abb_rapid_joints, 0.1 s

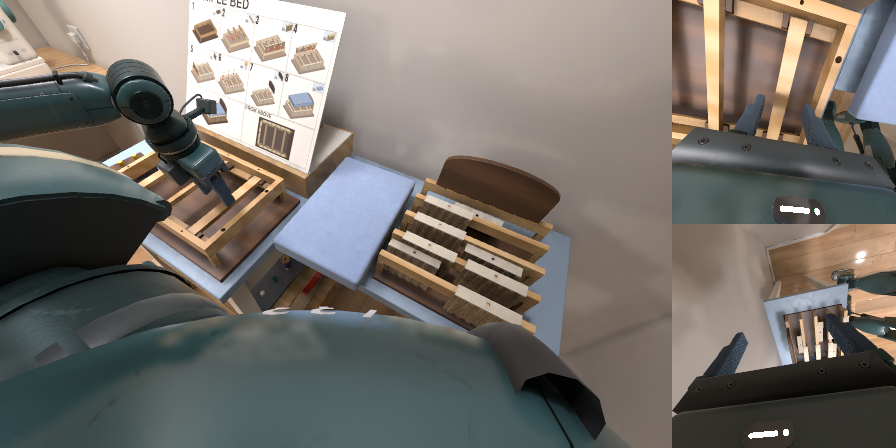R joints 133 26 -130 59 131 -97 -69, 548 -258 350, 0 0 -100, -100 0 0, 110. L joints 76 108 -82 132 86 -75 23, 286 428 103, 15 0 -99, -2 -100 0, 52. Torso joints 368. Base. Head 31 52. Camera 93 39 469, 53 32 -78, 52 -85 0
T_ROB_R: MoveAbsJ [133.5,25.8,-130.4,58.7,131.0,-96.6,-69.0], vmax, fine, tool0;
T_ROB_R: g_MoveTo 110.0;
T_ROB_L: MoveAbsJ [76.4,108.4,-82.3,131.7,86.2,-75.3,23.0], vmax, fine, tool0;
T_ROB_L: g_MoveTo 52.3;
Set_torso [368.0];
Set_base [0.0,0.0,0.0];
Set_head [31.4,51.6];

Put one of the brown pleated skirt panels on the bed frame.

T_ROB_R: MoveAbsJ [133.4,25.7,-130.4,58.6,131.0,-96.7,-69.0], vmax, fine, tool0;
T_ROB_L: MoveAbsJ [78.0,104.0,-75.9,133.4,89.9,-83.6,28.7], vmax, fine, tool0;
T_ROB_L: g_MoveTo 92.3;
Set_base [0.0,0.2,0.0];
